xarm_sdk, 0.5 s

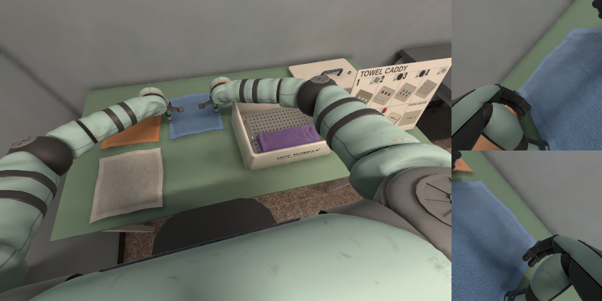R 614 -91 842, 0 -1 -100, 100 2 0, 50, tips 13 8 104, 18 70 105, 4 70 105. L 611 112 841, 0 0 -100, -100 -2 0, 50, tips 13 -8 104, 18 -71 105, 3 -70 105. Base. Camera 100 -15 1402, 45 -12 -89, -22 -97 2
right.set_servo_cartesian([613.7, -90.9, 841.9, -180.0, 0.3, 91.0])
right.set_gripper_position(524)
right.move_thumb(12.7, 8.0, 104.4)
right.move_index(17.7, 70.4, 104.9)
right.move_middle(3.5, 70.3, 104.9)
left.set_servo_cartesian([610.6, 112.1, 841.5, 179.8, 0.1, -89.0])
left.set_gripper_position(523)
left.move_thumb(12.5, -8.2, 104.4)
left.move_index(17.6, -70.5, 105.4)
left.move_middle(3.4, -70.4, 105.0)
base.move(0.0, 0.0, 0.0)

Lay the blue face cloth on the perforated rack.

right.set_servo_cartesian([613.8, -92.1, 825.1, -180.0, 0.3, 91.0])
right.set_gripper_position(523)
right.move_thumb(12.7, 7.8, 104.4)
right.move_index(17.6, 70.6, 105.0)
right.move_middle(3.6, 69.5, 104.9)
left.set_servo_cartesian([610.5, 111.7, 825.4, 180.2, 0.0, -89.0])
left.set_gripper_position(525)
left.move_thumb(12.6, -8.2, 104.4)
left.move_index(17.5, -70.2, 105.4)
left.move_middle(3.5, -70.5, 105.0)
base.move(0.0, -0.1, 0.0)
